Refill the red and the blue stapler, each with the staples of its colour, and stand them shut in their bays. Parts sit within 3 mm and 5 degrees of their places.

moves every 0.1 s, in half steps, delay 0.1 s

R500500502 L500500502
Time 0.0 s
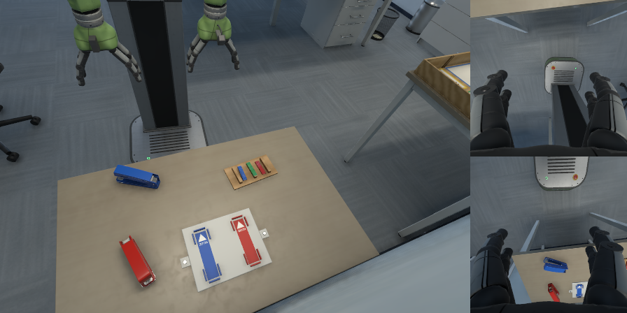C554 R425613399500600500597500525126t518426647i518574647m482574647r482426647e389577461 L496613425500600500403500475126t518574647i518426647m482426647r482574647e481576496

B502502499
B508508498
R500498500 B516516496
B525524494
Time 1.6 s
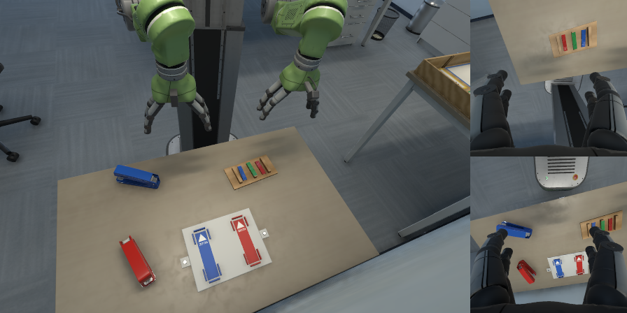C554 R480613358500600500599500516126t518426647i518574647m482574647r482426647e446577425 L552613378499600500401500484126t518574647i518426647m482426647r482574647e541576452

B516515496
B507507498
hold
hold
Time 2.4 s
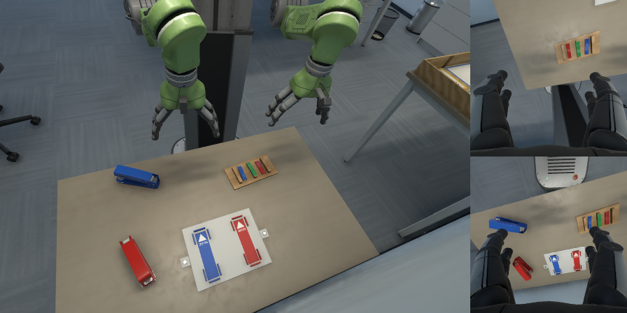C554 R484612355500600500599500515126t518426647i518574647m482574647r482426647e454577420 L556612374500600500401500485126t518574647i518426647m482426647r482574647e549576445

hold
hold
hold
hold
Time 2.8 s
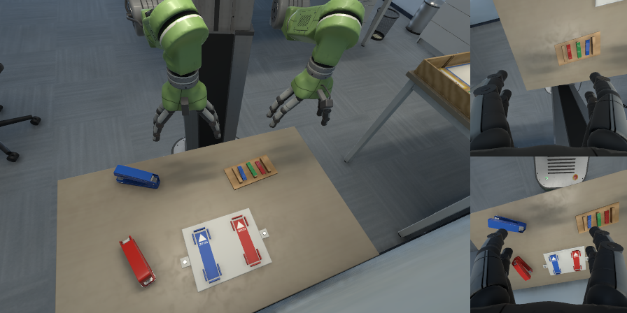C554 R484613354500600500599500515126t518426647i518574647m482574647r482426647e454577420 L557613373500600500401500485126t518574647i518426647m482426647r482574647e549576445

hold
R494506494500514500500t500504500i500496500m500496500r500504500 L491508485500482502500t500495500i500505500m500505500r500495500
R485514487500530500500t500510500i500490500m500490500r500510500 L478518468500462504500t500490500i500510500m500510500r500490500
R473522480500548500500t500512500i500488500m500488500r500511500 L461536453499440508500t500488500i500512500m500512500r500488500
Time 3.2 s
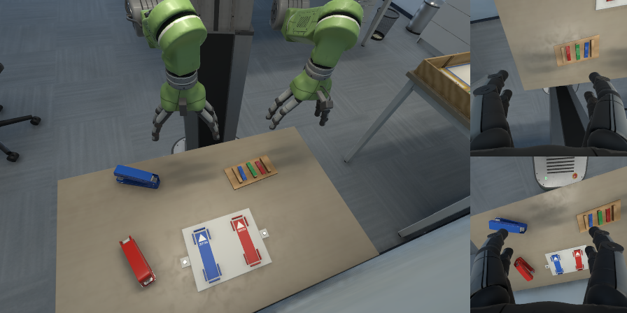C554 R483613354500600500600500509126t518429647i518571647m482571647r482429647e454578419 L556614371499600500403499476126t518571647i518429647m482429647r482571647e549577444

R466528474500560500500t500510500i500489500m500489500r500511500e500516494 L448550448497424510500t500490500i500511500m500511500r500489500e503552458
R462532473500566500500t500507500i500489500m500489500r500511500 L437560449499416512500t500493500i500511500m500511500r500489500
R460532475500568500500t500505500i500489500m500489500r500511500 L433564455499414512500t500495500i500511500m500511500r500489500
R458530477498568500500t500505500i500489500m500489500r500511500e498514496 L433566457501414512500t500495500i500511500m500511500r500489500e496550474
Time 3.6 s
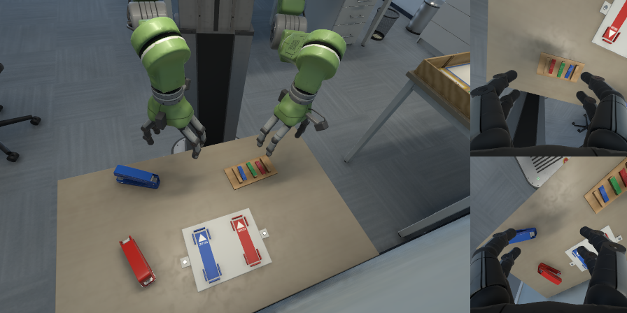C554 R476620348500600501594500467099t518441647i518557647m482557647r482443647e454582418 L544625361493600498429494430099t518558647i518443647m482443647r482557647e550587435

R457532479498568502500t500506500i500490500m500490500r500510500e496502500 L435568461503414514500t500494500i500510500m500510500r500490500e497518488
R457532483498568502500t500507500i500496500m500496500r500504500 L432568463503412516500t500493500i500504500m500504500r500496500
R455532487500568500500t500508500i500496500m500496500r500504500 L432570465505412516500t500492500i500504500m500504500r500496500
R455530487500568500500t500499500i500496500m500496500r500504500 L432570465507414517500t500501500i500505500m500505500r500495500
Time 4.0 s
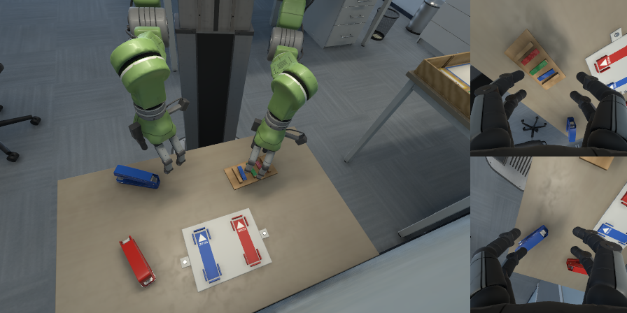C554 R467626344500600500568500426082t518449647i518547647m482547647r482453647e454585417 L530639352486599495484493402082t518551647i518453647m482453647r482547647e549595430

R453530489500568500500t500511500i500477497m500477497r500523497 L436566469507420517500t500489500i500523497m500523497r500477497
R452530493498568502500t500502500i500499500m500499500r500501500 L449550478505438512500t500498500i500501500m500501500r500499500
R452528499498568502500t500505500i500498500m500498500r500502500 L469532488503460508500t500495500i500503500m500503500r500497500
R452526505498566500500t500499500i500511501m500511501r500489501 L486514497502480506500t500501500i500489501m500489501r500511501
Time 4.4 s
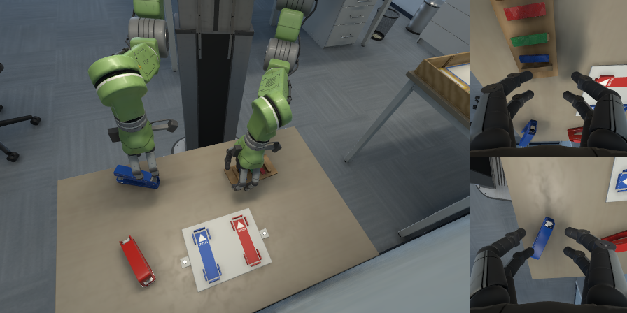C554 R457633341500600500525500403064t518456647i518536646m482536646r482464646e453591415 L519651346481598492534499406065t518544647i518464646m482464646r482536646e547601426

R451524509500560500500e495514510 L496504502i500493500m500493500r500507500
R461520509500542502500
R473516510500522502500
R485508507500508500500
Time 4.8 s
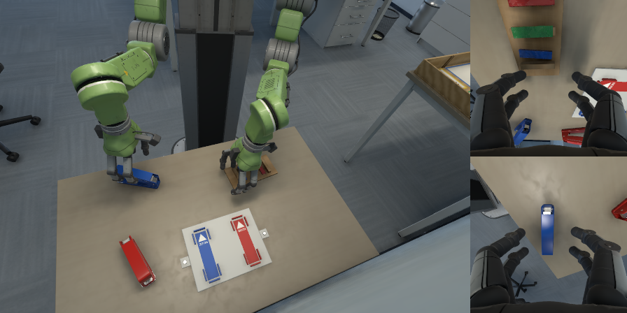C554 R448638343500600500488500401073t518455647i518544647m482544647r482456647e452594417 L517652346479597492539500408073t518545647i518456647m482456647r482544647e547602426

R494500504500502500500
hold
R502498502
hold
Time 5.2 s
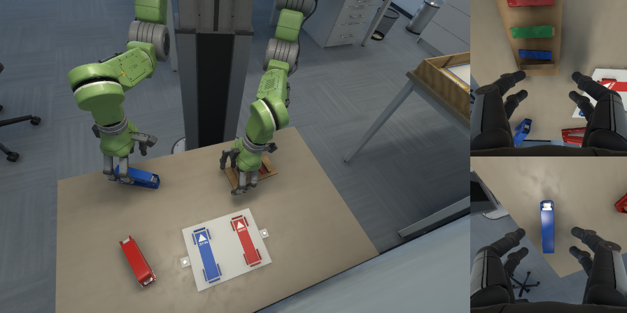C554 R447638343500600500486500401073t518455647i518544647m482544647r482455647e452595418 L517652346479597492539500408074t518545647i518455647m482455647r482545647e547602426

hold
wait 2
R500510502t500505500i500495500m500495500r500505500 Lt500495494i500506494m500506494r500494494
R500524502t500510500i500489500m500489500r500511500 Lt500491489i500511486m500511486r500489486
R502540502t500511500i500489500m500489500r500511500 Lt500488485i500512485m500512485r500488485
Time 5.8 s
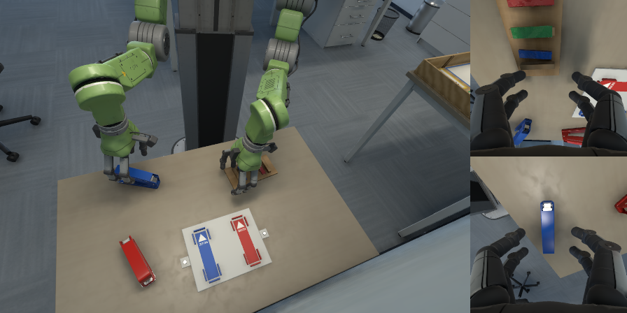C554 R447639343500600500486500401072t518456647i518544647m482544647r482456647e452595418 L517652346479597491539500408071t518543646i518457646m482457646r482543646e547602426

R502550504t500505500i500495500m500495500r500505500 Lt500489489i500510490m500510490r500490490
R500546504t500506500i500494500m500494500r500505500 Li500510496m500510496r500490496
R500536502t500506500i500494500m500494500r500506500 Lt500496498i500510499m500510499r500490499
R500522502t500506499 Lt500497499i500506499m500506499r500494499
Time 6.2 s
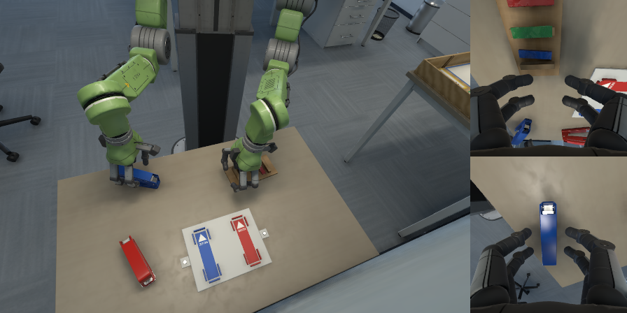C554 R447649343500600500486500401052t518466647i518534647m482534647r482465647e452599419 L517652346479597491539500408042t518529632i518471631m482471631r482529631e547602426

R502510502t500507499i500494499m500494499r500506499 Lt500495499i500506499m500506499r500494499
Rt500506499i500494499m500494499r500506499 Lt500494500
Rt500505500i500494500m500494500r500506500 Lt500497499i500503499m500503499r500497499
Rt500505500i500495500m500495500 Lt500492496i500512494m500512494r500488494
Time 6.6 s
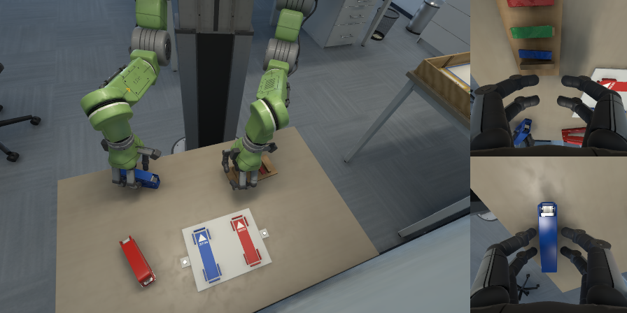C554 R447652343500600500486500401036t518474646i518527646m482527646r482472646e452600419 L517652346479597491539500408029t518524630i518479630m482479630r482521630e547602426

Rt500504500i500495500m500495500r500505500 Lt500497500i500501500m500501500r500499500
Rt500505500i500495500m500495500r500505500 Lt500496499i500506498m500506498r500494498
Rt500499500i500495500m500495500r500505500 Lt500501502i500495503m500495503r500505503
Rt500499500i500498500m500498500r500505500
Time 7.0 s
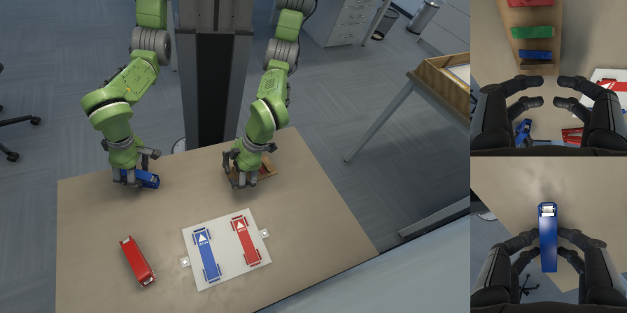C554 R447652343500600500486500401026t518479647i518521647m482521647r482478647e452600420 L517652346479597491539500408019t518519629i518485629m482485629r482515629e547602426

R500500502t500507498i500491497m500491497r500509497
Rt500521492i500473488m500473488r500527488
Rt500531484i500458475m500458475r500542475
R500498502t500533481i500455470m500455470r500545470
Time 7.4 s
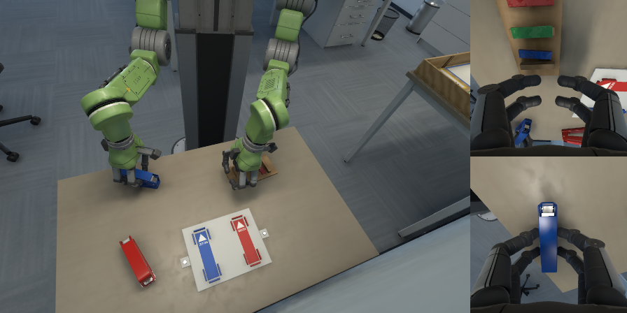C554 R447652343500600500486500401023t518481646i518519646m482520646r482481646e452600420 L517652346479597491539500408023t518520630i518481630m482481630r482519630e547602426

Rt500532482r500544471
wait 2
Ri500455471
hold
R502496502
L502498502
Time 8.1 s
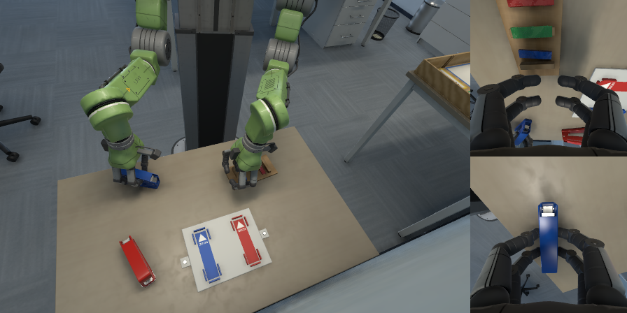C554 R447652343500600500486500401021t518482645i518519646m482519646r482482646e452600420 L517652346479597491539500408023t518520630i518481630m482481630r482519630e547602426

hold
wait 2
R502492502
R504484502500496500500
R512478501500480500500
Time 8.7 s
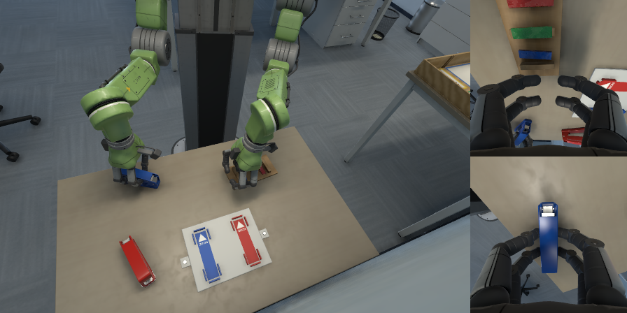C554 R447651344500600500486500401021t518482645i518519646m482519646r482482646e452600420 L518652346479597491539500408023t518520630i518481630m482481630r482519630e547602426

R520474497500460500500
R528478496500434500500
R534482494500412500500
R538486495500400500500
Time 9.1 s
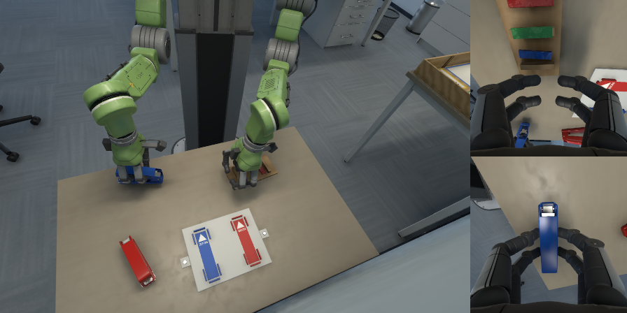C554 R451647343500600500514500401021t518482645i518519646m482519646r482482646e452598419 L518652346479597491539500408023t518520630i518481630m482481630r482519630e547602426

R538488495500398500500
R538492495500398498500
R538494495500398498500
R538494495498398500500e505480492 Le500502500
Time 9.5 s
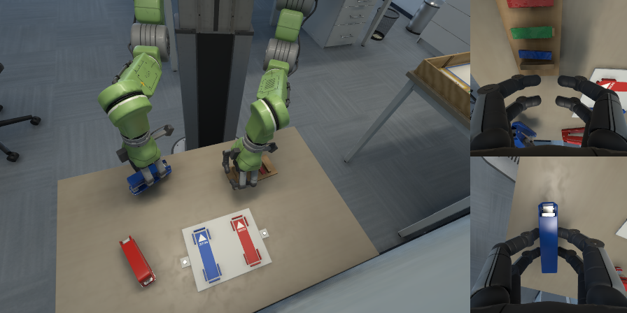C554 R459645341500600500576500435021t518482645i518519646m482519646r482482646e453595417 L518652346479597491539500408023t518520630i518481630m482481630r482519630e547602426

R540494495498398500500
R540494495500398500500
R540496495500398500500
R538496495498398498500
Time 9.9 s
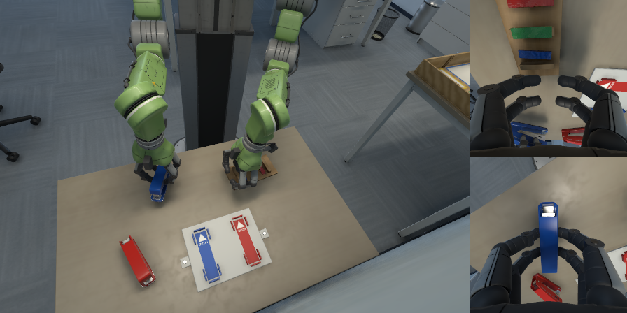C554 R467644340500600500600500502021t518482645i518519646m482519646r482482646e454592415 L518652346479597491539500408023t518520630i518481630m482481630r482519630e547602426

R538498495500398498500
R538500495500398500500
R538500495498398500500
R540500495498398498500 L498500502
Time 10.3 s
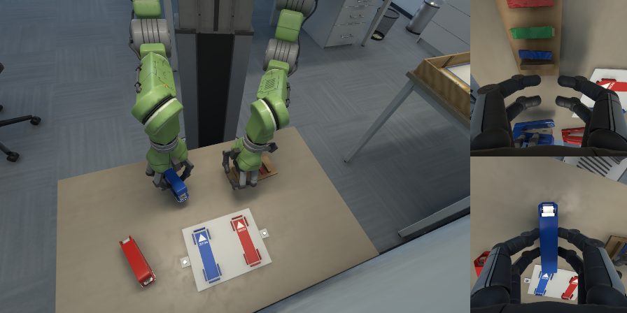C554 R475644338500600500573500569021t518482645i518519646m482519646r482482646e455590412 L518652346479597491539500408023t518520630i518481630m482481630r482519630e547602426

R538500495498398500500 L496502502
R538504495498398500500r500543473 L494506500
R536508495500402500500 L492508499
R536510495500418500500e511486483 L488510497e498502498
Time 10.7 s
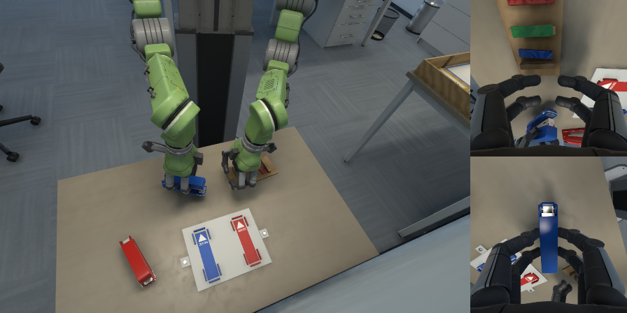C554 R483645337500600500508500600021t518482645i518519646m482519646r482482646e457588409 L517653346479597492539500408023t518520630i518481630m482481630r482519630e547602426

R532512496500438498500 L488510497e496502496
R524518498498464498500 L488510497e496502494
R514520499 L488510499e496502496
R506518502500498500500 L488506499e496500496
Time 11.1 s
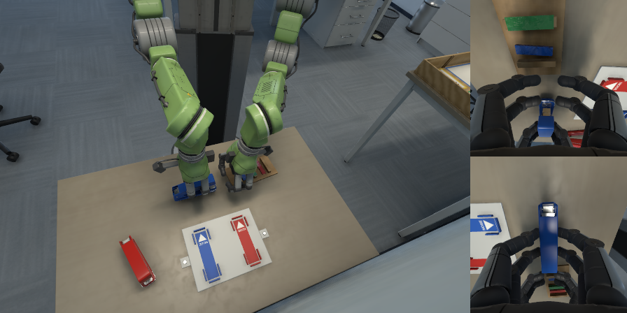C554 R490649335501600500462500593021t518482646i518519646m482519646r482482646e460586406 L515655345479597492539500408023t518520630i518481630m482481630r482519630e547602425

R502510502 L492504499
hold
R500500502
R500498502498500500500
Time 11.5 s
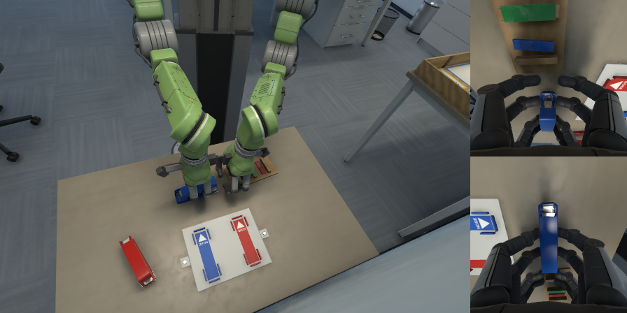C554 R491652335500600500461500592021t518482646i518519646m482519646r482482646e460587406 L513657345479597492539500408023t518520630i518481630m482481630r482519630e546602424

hold
hold
hold
L492504497
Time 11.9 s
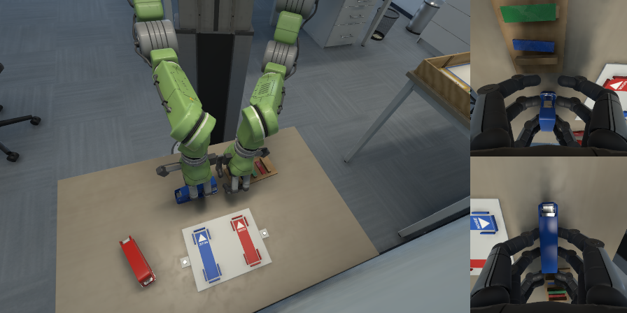C554 R491652335501600500461500592021t518482646i518519646m482519646r482482646e460588406 L513657345479597491539500408023t518520630i518481630m482481630r482519630e546602424

L482510495
L471516490
L465518489
L469518490
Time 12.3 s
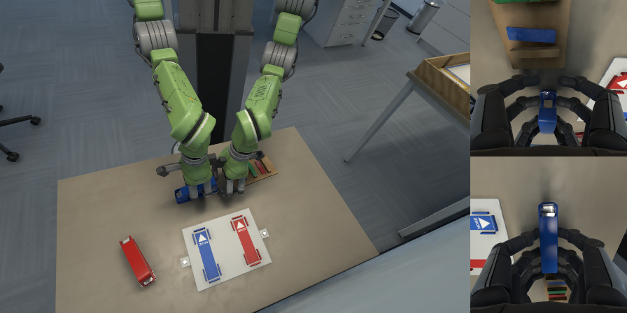C554 R491652335500600500461501592021t518482645i518519646m482519646r482482646e460588406 L509659343479597492539500408023t518520630i518481630m482481630r482519630e545602422

L478518494
R498494502502500494500 L490514497
R498492500505500488500 L496508500498500500500
R496486498507500480500
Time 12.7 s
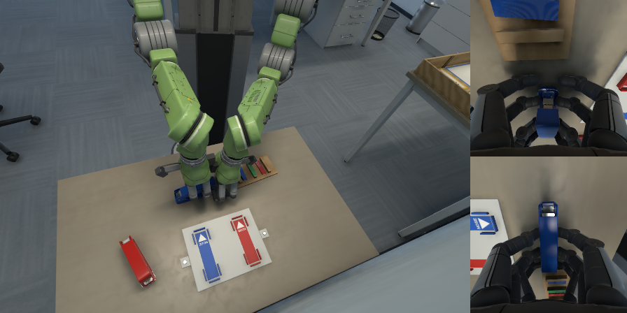C554 R491651335503600501461500592021t519482645i518519646m482519646r482482646e460588406 L505662341479597491539500408023t518520630i518481630m482481630r482518629e543602419

R494484498510500475500 L500506504m500499501
R492482497512500473500 Lr500502502
R490486499512500473500 Lm500498502
R490488497512500473500
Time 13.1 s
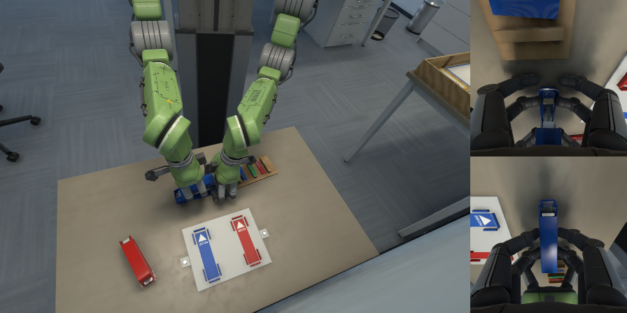C554 R490649335520598508461500592021t519482645i518519646m482519646r482482646e458587405 L504662341479597491539499408023t518520630i518481630m482482629r482518629e543602420

R490490497510500473500 Lm500497503r500503503
R490488497510500473500
R490490499510500475500t500525488i500464480m500464481r500534482
R492492497507500480500t500509497i500486496m500487496r500513496 Lm500497503r500504503
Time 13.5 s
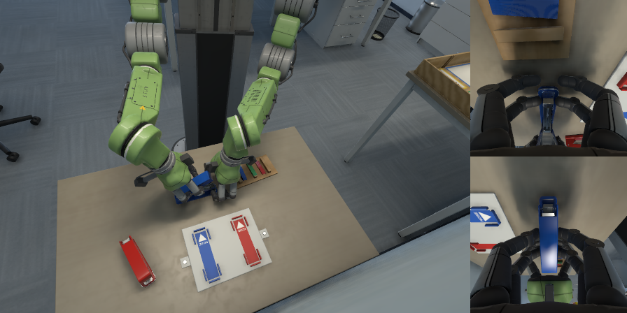C554 R488646334538591515461501592021t519482645i518519646m482519646r482482646e455587402 L504662341479597491539499408023t518520630i518481630m482482630r482518630e543602420

R496494500505500488500t500499500i500500501m500500501r500500501 L502506504
Rt500499500i500501500m500501500r500499500 Lm500496503
Rt500499499i500501499m500501499r500499499 Lr500505503
R504496504497500508500t500499499i500502499m500502499r500499499 Lm500496503
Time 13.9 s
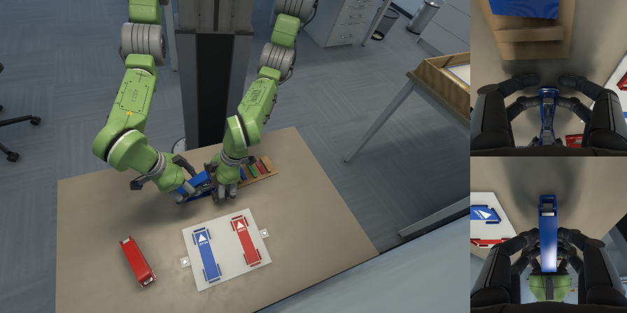C554 R487646334545587518461501592026t519479646i518521647m482521647r482479647e454586399 L504662341479597491539499408023t518520630i518481630m482482630r482518630e543602420

R508492505493500518500t500496500i500505500m500504500r500496500 Lm500495504r500505504
R512488507490500527500t500494501m500505500r500495500
R515486509488500533500t500496501 Lr500505504
R515484509485500535500 Lr500505503
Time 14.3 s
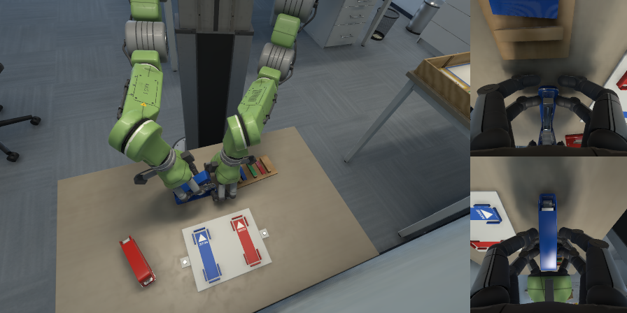C554 R489644335532594514461500592034t519475646i518525646m482525646r482475647e456586402 L504662341479597490539499408023t518520630i518481630m482481630r482519631e543602420

R516484507485500535500 Lm500495503
R514484507485500535500
R514486507485500535500 Lr500505503
R512488507488500527500 Lm500494503r500506503
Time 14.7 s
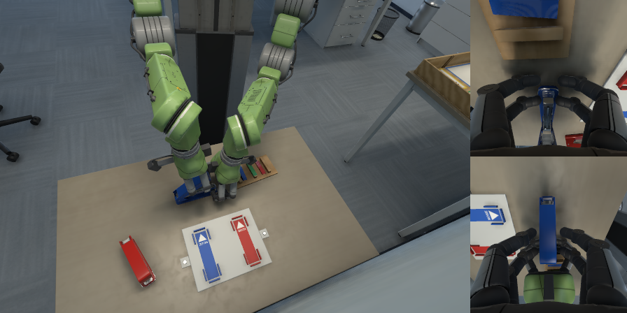C554 R491641336508600503462500592036t519474646i518526647m482526646r482473646e459585405 L504662341479597490539499408023t518520630i518481630m482481631r482519631e543602420

R510492505493500520500
R506496502495500510500
R502498502
hold
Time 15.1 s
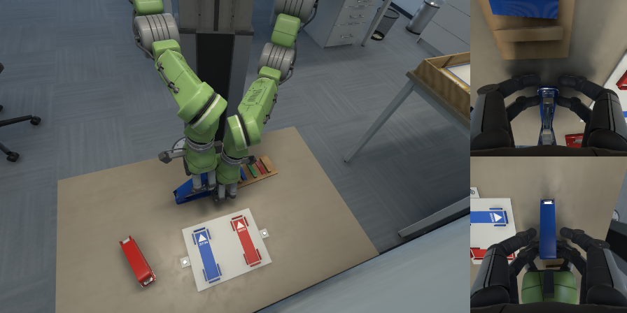C554 R492640336495600498462500592036t519474646i518526647m482526646r482473646e461584406 L504662341479597490539499408023t518520630i518481630m482480631r482520631e543602420

hold
hold
Lr500505502
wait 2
R500502500 Lr500504502
Lr500503502
hold
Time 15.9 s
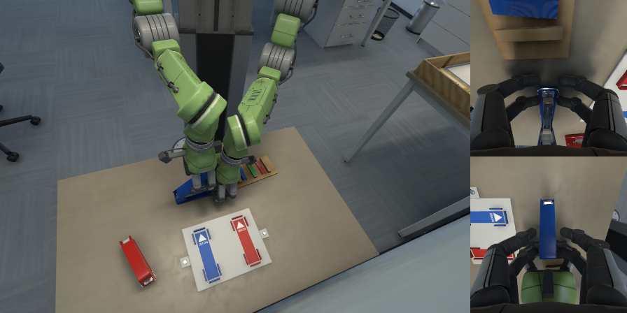C554 R492640336496600498461500592036t519474646i518526647m482526646r482473646e461584406 L504662341479597490539499408023t518520630i518481630m482480631r482521631e543602420

R500498502
Rt500502500i500497500m500498500r500502500
R498496500t500508500i500492500m500493500r500508500 Lr500502502
R496496498502500498500t500512500i500488500m500489500r500512500
Rt500512500i500488500m500489500r500512500
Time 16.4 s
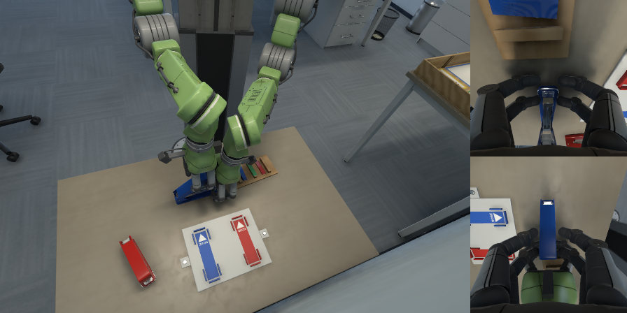C554 R492640336496600498461500592027t519478646i518522647m482523646r482477647e461584406 L504662341479597490539499408023t518520630i518481630m482480631r482521631e543602420

R496498500502500498500t500501499i500496498m500497499r500504498 Lr500502502
Rt500508495i500485492m500483492r500519491
R498500502t500517489i500472482m500468482r500534481 Lm500496503r500501502
Rt500526485i500465476m500458474r500543473
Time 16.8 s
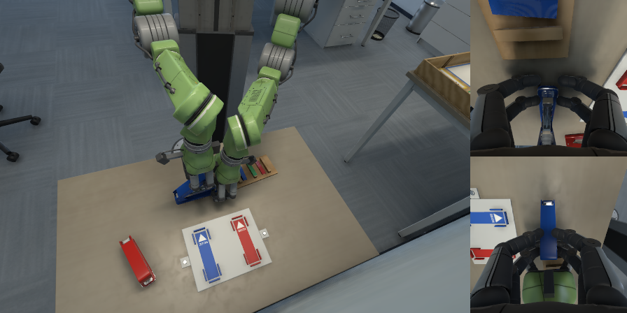C554 R491640336497600499461499592004t519488644i518508642m482519646r482480646e461583406 L504662341479597490539499408023t518520630i518481630m482480631r482520631e543602419

R500498502t500519488i500474482m500458473r500543472
R496494500500500496500t500513493i500483490m500465481r500537480
R490488497503500492500t500506496i500492496m500473487r500529486 Lm500497502
R484482495t500499499i500501500m500482493r500520492
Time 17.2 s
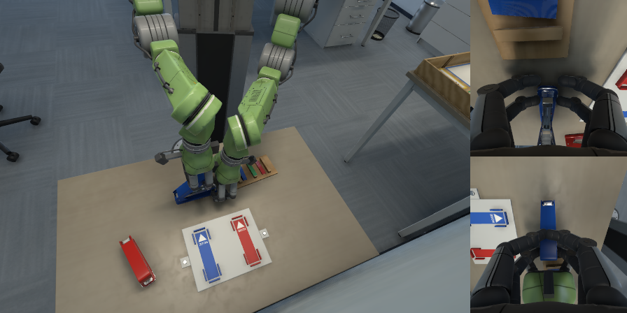C554 R491639335499600500462500592000t519492642i518502639m482518645r482481646e460583406 L504662341479597490539499408023t518520630i518481630m482480631r482520631e543602420

R476476492502500496500t500492502i500510504m500492497r500510497 Lr500501501
R471472490t500488504i500516506m500499500r500502499
R467472488t500496502i500507503m500491497r500511496
R463476485t500513494i500484491m500473487r500529486
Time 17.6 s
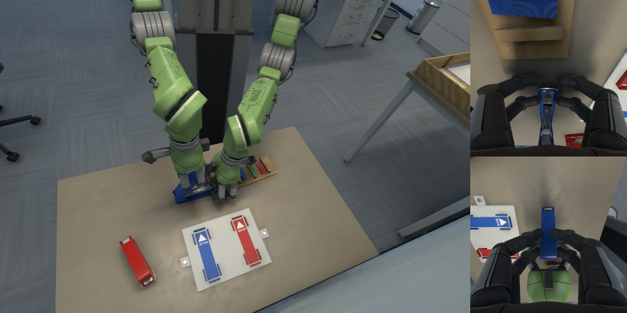C554 R486634333501600501462500592014t519483644i518513644m482520646r482479646e459582405 L504662341479597490539499408023t518520630i518481630m482480631r482520631e543602420

R459480485t500528485i500465477m500458474r500543474e492482493 Lm500498502e500502500
R455484483t500524486i500468478m500457473r500544472
R455488483t500514492i500480488m500460477r500540476
R455494483t500508495i500488494m500468484r500532483 Lr500500501
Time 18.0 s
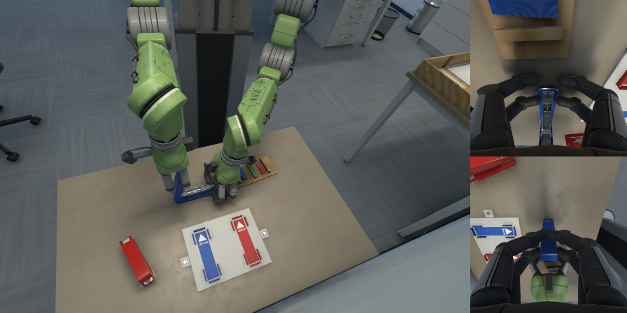C554 R477631330502600501462499592000t519493641i518502638m482519645r482481645e458579404 L504662341479597490539499408023t518520630i518481630m482480631r482520631e543603420

R455498481498500500500t500502499i500497499m500477490r500524490
R453504481t500495502i500506503m500486495r500515495
R455508483t500489504i500515506m500496499r500505499 Lm500499502
R457516485t500488504i500516507m500498500r500502500
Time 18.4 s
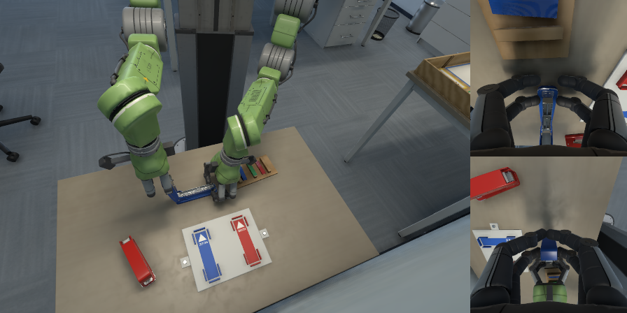C554 R468632326502600501462500592000t519489642i518505640m482520646r482481646e456578402 L504662341479597490539499408023t518520630i518481630m482480631r482520631e543603420

R459520485t500503498i500496498m500481492r500519492
R461526485t500521489i500472483m500464480r500536480
R465530487t500529484i500463474m500456472r500544471
R469534488t500519489i500474482m500457473r500543472
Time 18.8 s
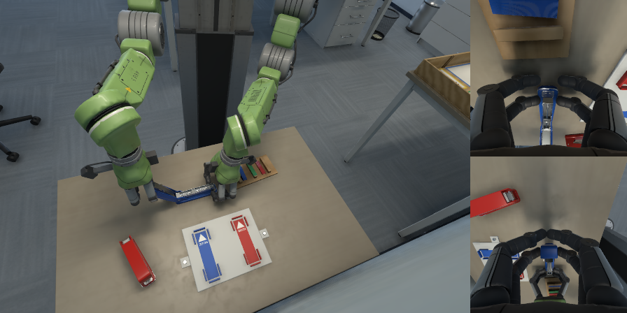C554 R460636323502600501462500592000t519492640i518503638m482519645r482481645e454579399 L504662341479597490539499408023t518520630i518481630m482480631r482520631e543603420

R473536488t500511494i500485491m500464480r500536480
R477538490t500504498i500493497m500472487r500528487 Lm500499502
R480540495t500498501i500502502m500481493r500519493
R486538497t500491503i500511505m500491497r500509497
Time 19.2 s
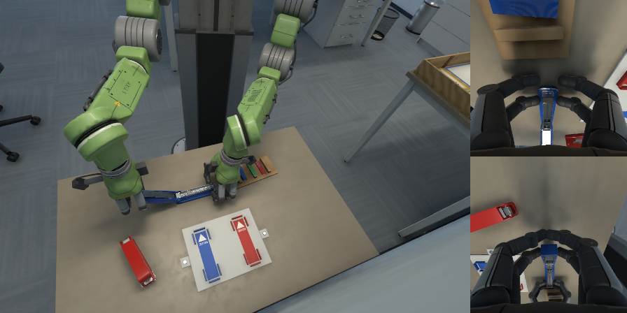C554 R454644320502600501462500592000t519492640i518503639m482519645r482482645e453582397 L504662341479597490539499408023t518520630i518481630m482480631r482520631e543603420

R492534497t500487505i500518507m500498500r500502500
R496526500t500495502i500507503m500490497r500510497 Lm500499502r500499500
R500518502t500513494i500483491m500472487r500528487
R502508502t500528485i500464476m500457474r500542474
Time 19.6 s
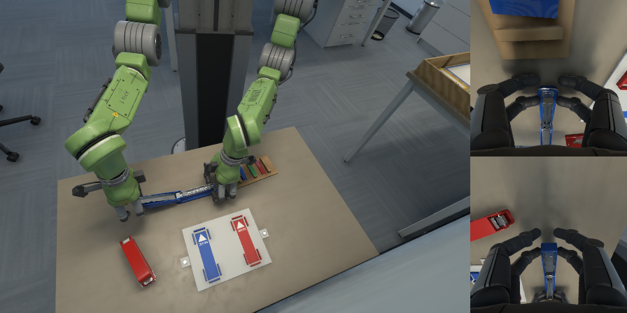C554 R452651320502600501462500592016t519482644i518515644m482520646r482480646e452584396 L504662341479597491539499408023t518520630i518481630m482480630r482520631e543603420

Rt500525486i500467477m500457473r500543472 Lr500500501
Rt500514492i500481488m500460477r500540476 Lr500500501
Rt500507496i500489495m500468484r500532484
Rt500501499i500498500m500477490r500524490
Rt500494502i500506503m500486495r500515495
Rt500488504i500515506m500496499r500505499
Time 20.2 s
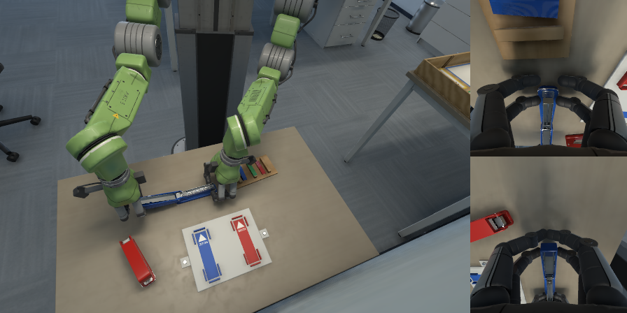C554 R452651319502600501462500592000t519492640i518503639m482519645r482481645e452585396 L504662341479597491539500408023t518520630i518481630m482480630r482519630e543603420

Rt500488505i500517507m500499500r500502500
Rt500502499i500498499m500483494r500517493
R502500502t500520491i500474485m500466483r500534482 L502504504
Rt500529484i500462474m500456473r500544472 L504498504m500499503
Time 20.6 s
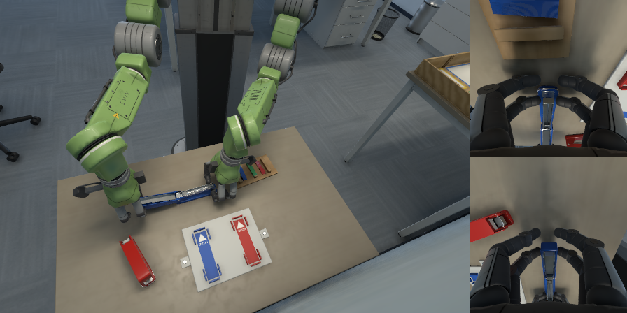C554 R452651319502600500462500592019t519481644i518516645m482520646r482481646e452585396 L504662341479597491539500408023t518520630i518481630m482480630r482519630e543603420

Rt500521489i500472481r500543473 L508486507502500498500t500504500i500495500m500494502r500506501
Rt500512494i500483491m500462479r500538479 L515466511502500494500t500510501i500489500m500486501r500511500
Rt499506498i500492497m500470486r500530486 L529448518505502484500t500514504i500484505m500483504r500516504
Rt499499500i500500501m500479492r500521492 L552442534512504467500t500512505m500488504r500512505
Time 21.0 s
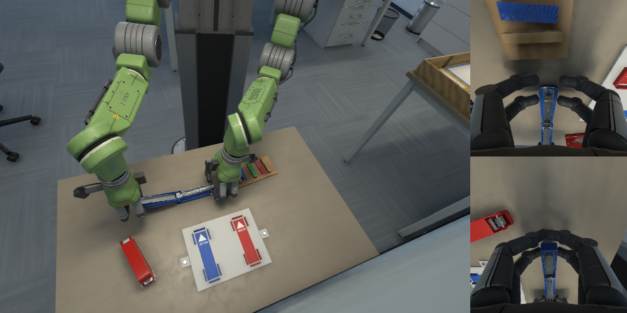C554 R452652319502600501462500592000t519492640i518502638m482519645r482482645e452585396 L506659342481598492539500408031t518524631i518477630m482475633r482524631e544602420

Rt500493502i500509504m500489496r500511496 L571448547520504449500m500494503
Rt500487504i500518507m500499500r500502500 L582464554524504442500i500497502
Rt500491503i500512504m500494498r500506498 L578484554524504444500r500501500
Rt500509496i500489494m500476489r500525489 L563506543519502457500
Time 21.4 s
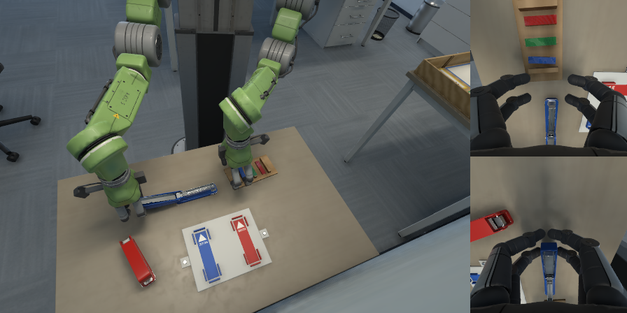C554 R452651320502600501462500592008t519485643i518510642m482520646r482480646e452585396 L520649350510599503536499407055t518536635i518465635m482464636r482536636e542598419

Rt500525487i500467479m500460477r500540476 L540516529512502473500
Rt500527485i500465476m500457473r500543472 L519512513507500486500
Rt500515491i500479486m500459475r500541474
Rt500508496i500488494m500466483r500534483 L502498502
